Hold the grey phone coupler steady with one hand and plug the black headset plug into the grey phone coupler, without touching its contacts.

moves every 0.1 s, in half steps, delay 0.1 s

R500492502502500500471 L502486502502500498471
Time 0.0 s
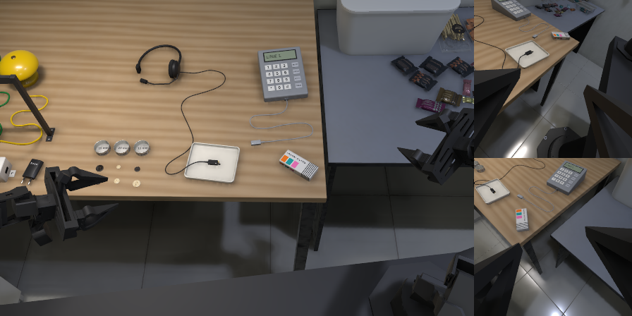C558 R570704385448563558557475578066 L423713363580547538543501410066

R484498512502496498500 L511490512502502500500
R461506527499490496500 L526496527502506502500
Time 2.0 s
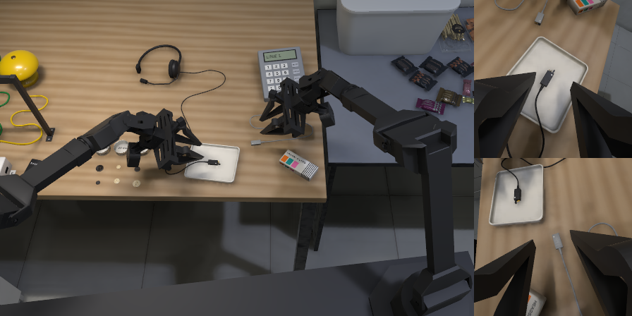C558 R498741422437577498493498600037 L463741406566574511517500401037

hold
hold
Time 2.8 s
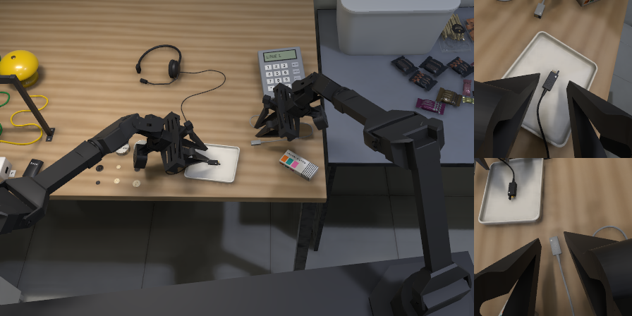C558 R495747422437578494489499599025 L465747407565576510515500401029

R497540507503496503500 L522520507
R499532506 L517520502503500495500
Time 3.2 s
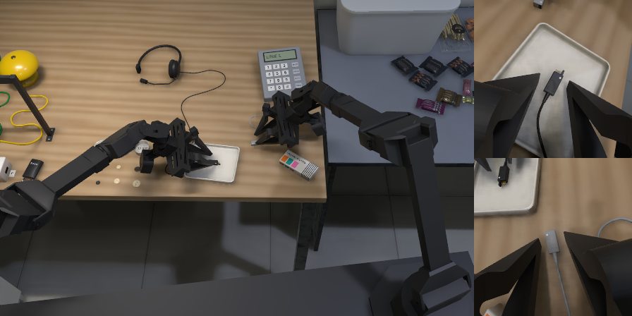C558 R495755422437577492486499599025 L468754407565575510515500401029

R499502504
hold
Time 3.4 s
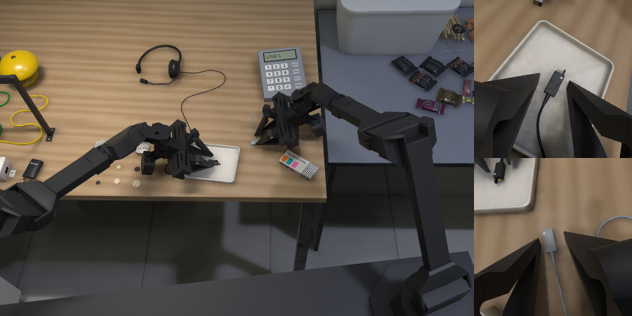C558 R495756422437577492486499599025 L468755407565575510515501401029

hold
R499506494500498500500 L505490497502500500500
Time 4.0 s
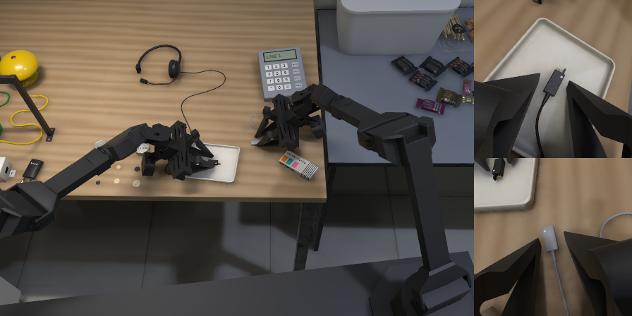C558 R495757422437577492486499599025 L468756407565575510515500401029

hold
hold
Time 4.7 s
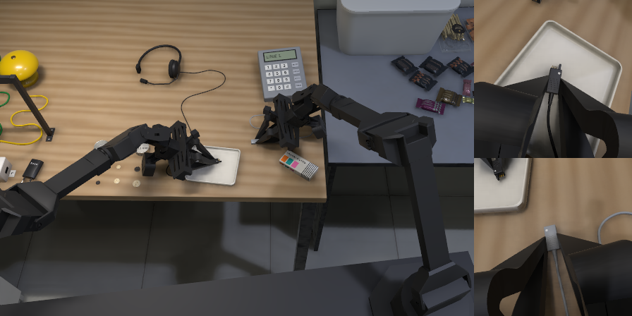C558 R495757422437577492487499599011 L468756407566575511516501401011

R455404481509480504500 L500416502508490492500
R428394473511476506500 L497408503508488492500
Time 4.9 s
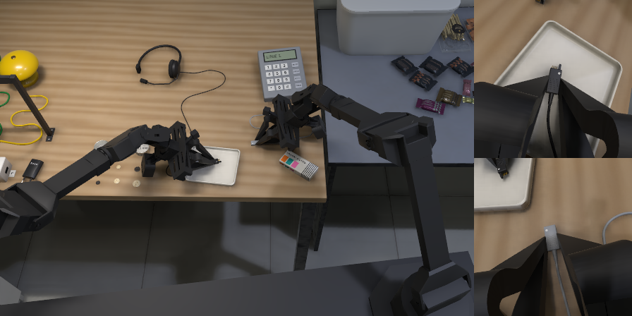C558 R495757420438577489484500599011 L468756407565575512517501402011

R410418465509474504500 L493404504510486490500
R399458453505472503500 L488408501510484490500
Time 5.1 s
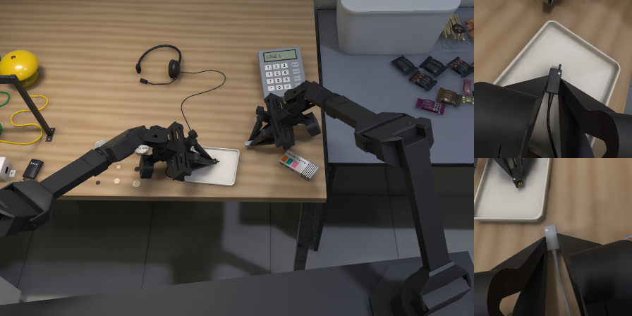C558 R492754419438577487479500598011 L467755407565575513520500402011

R399488449505472503500 L485418497508484490500
R405518449502472502500 L483426496508484490500
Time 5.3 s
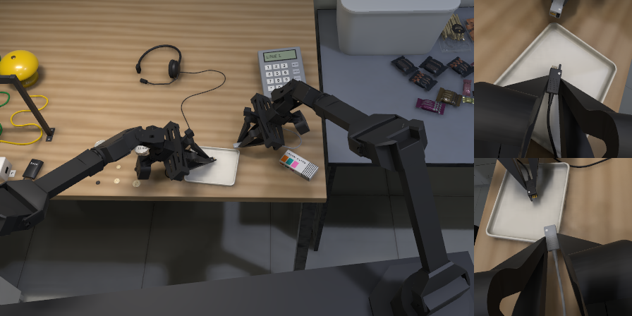C558 R483750414439577482471499596011 L465753406564575517525501403011

R426534461500476502500 L485436495508486492500
R450532476501480504500 L489442496508486492500
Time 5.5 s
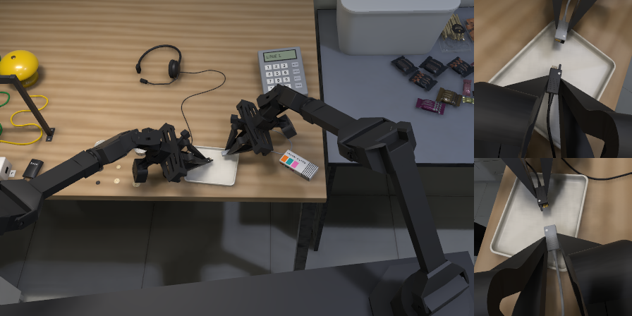C558 R477751411440577479466499594011 L464752406564575519528500404011

R472520492 L493446497508488492500
L500450500508490492500
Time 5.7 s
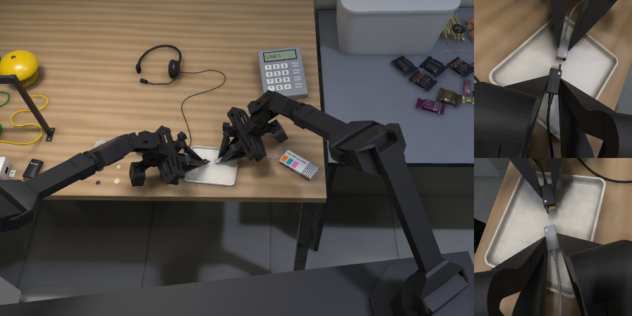C558 R473756408442577474459499591011 L461753405563575522532501405011

L505466505507494494500
R492496502 L511482506503498495500
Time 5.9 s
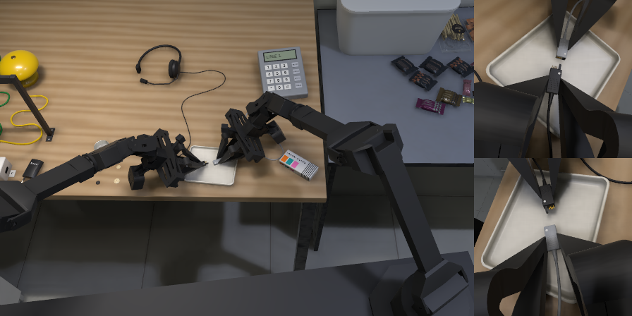C558 R472756408441577474458499591011 L460754404562575523534501406011

L512482508
hold
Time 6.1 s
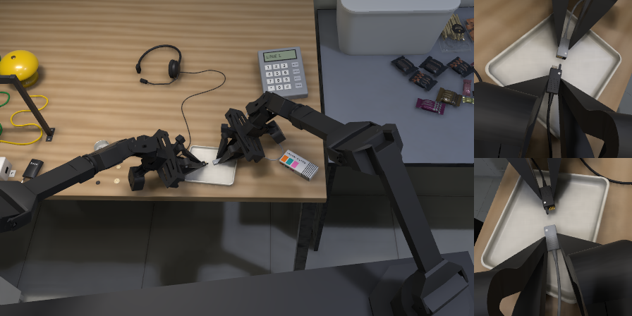C558 R472756408441577474458499591011 L461754404562575524535501406011

hold
L509480504503500497500
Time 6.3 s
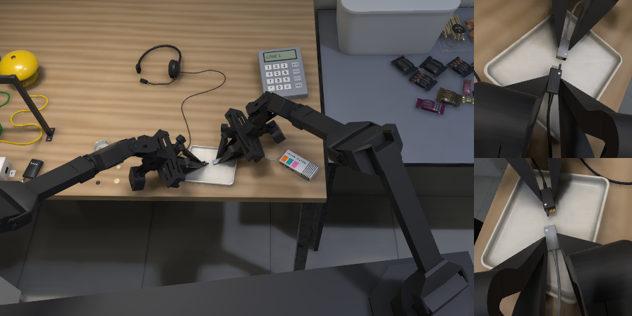C558 R472756408441577474458499591011 L461755404562574524535501406011

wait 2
L511480504504502499500
L515480503
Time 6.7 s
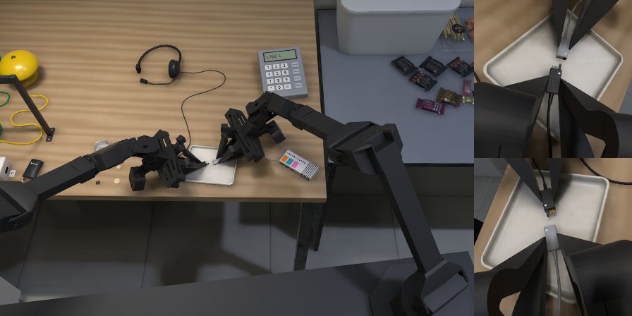C558 R472756408441577474458499591011 L461755404562575524535501406011

L519482504504502501500
L521482503505504503500
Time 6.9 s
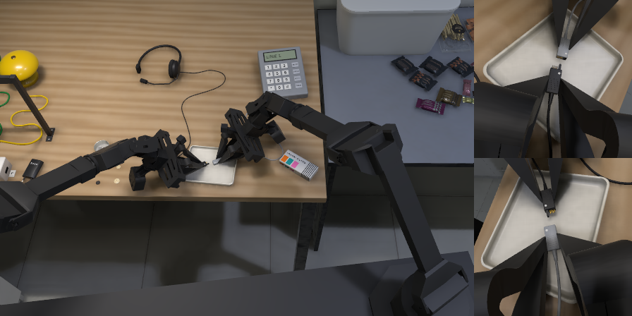C558 R472756408441577474458499591011 L461755404562575524535501406011

L521482503507504503500
hold
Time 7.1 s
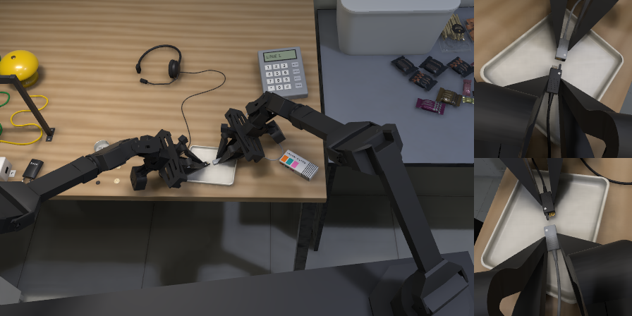C558 R472756408441577474458499591011 L462755404561575524534502406011

L515480505
hold
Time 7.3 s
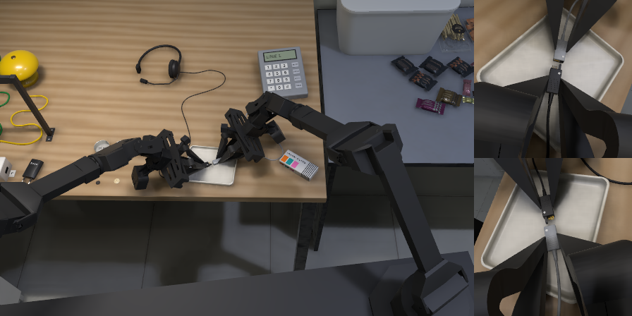C558 R472756408441577474458499591011 L463755404560576524533503406011

hold
hold
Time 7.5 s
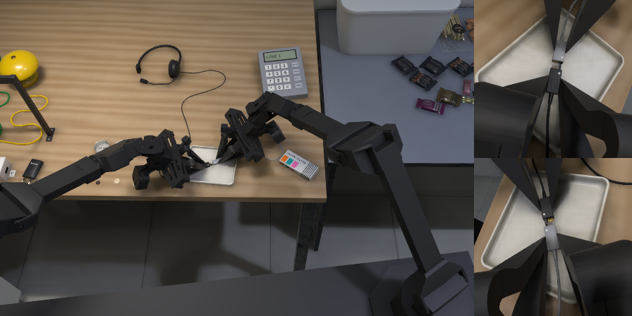C558 R472756408441577474458499591011 L463755404560576524533504406011

L511478504504500499500
L513478505
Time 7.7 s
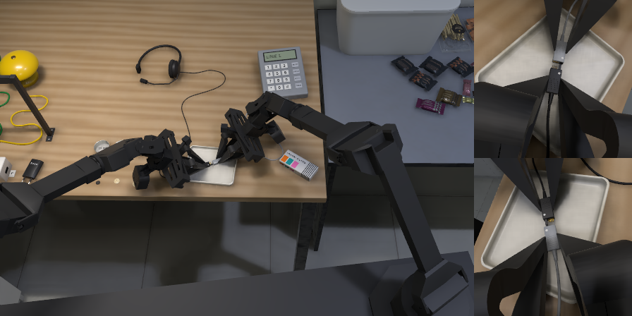C558 R472756408441577474458499591011 L463755405560576524533504406011

R496494499 L515476505
R493494497 L515474505
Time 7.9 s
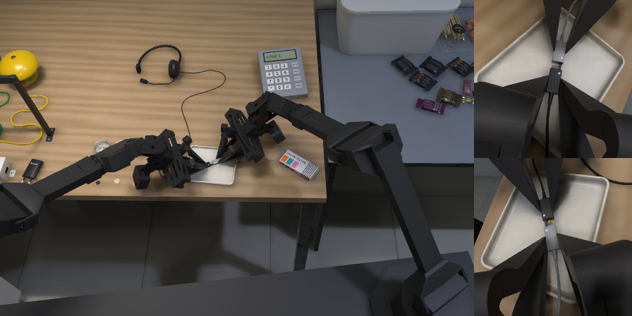C558 R472756408441577474458499591011 L463755404559577524533504406011

R489492494 L519472504
R483490489500498502500 L521470503505500495500
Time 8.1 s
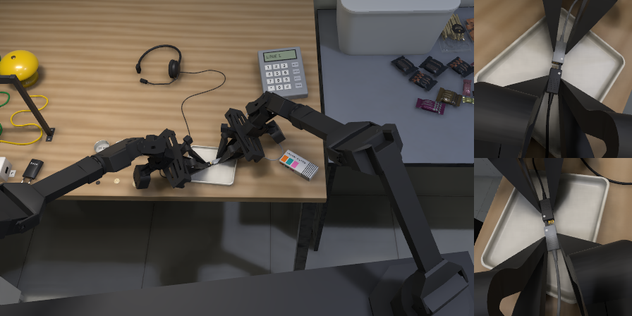C558 R472756408441577474458499591011 L464756405559577524533504406011

R481490488 L523470503
L521470502505502493500
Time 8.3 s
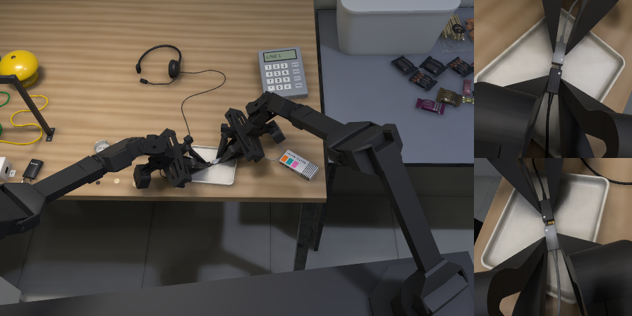C558 R472756408441577474458499591011 L464755405559577524533504406011

hold
R481490488
L521466502505500493500
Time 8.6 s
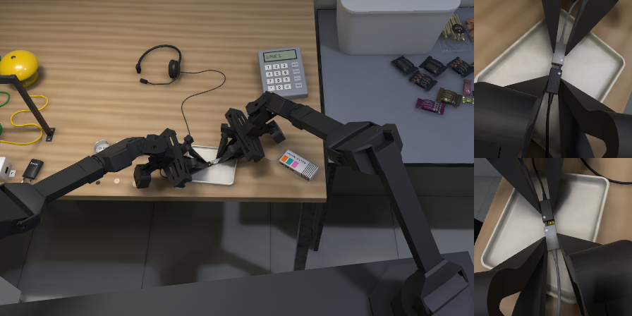C558 R472756408441577474458499591011 L464755405559577524533505406011

R472488484 L525448503506500490500
R463488480499496504500 L528430504510500490500
R455484473 L533422501510500488500
R449482466497494507500 L537418500512500487500
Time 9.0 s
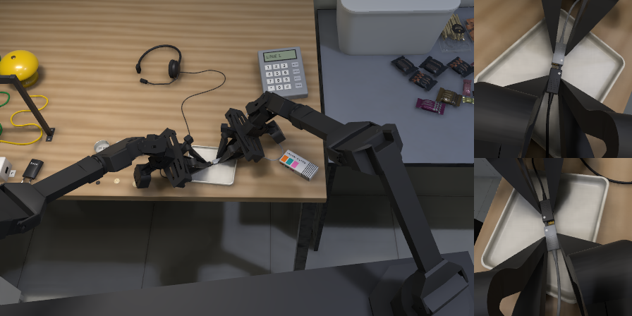C558 R472756408441577474459499591011 L464755405559577524533504406011

R446480461497492507500 L542414497511502485500
R443478455 L546412496
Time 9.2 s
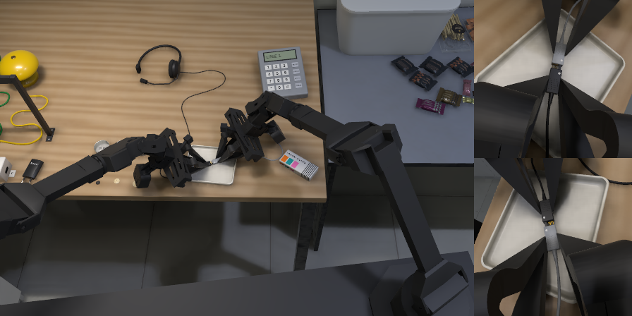C558 R471756408441577474459499591011 L464755405559577524533504406011

R440478452498490509500 L548410494513504485500
R440476450 L550408493
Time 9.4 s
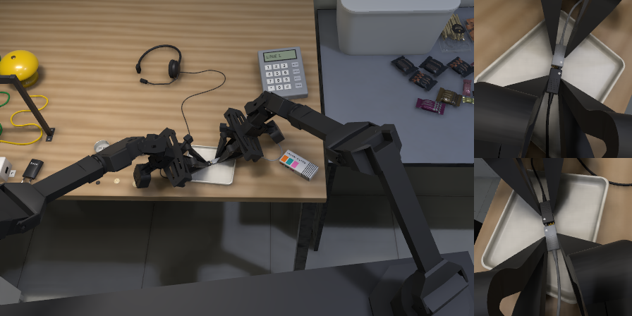C558 R471756408441577474459499591011 L464755405558577525533505406011

hold
R443476453498490509500 L548408494513502483500
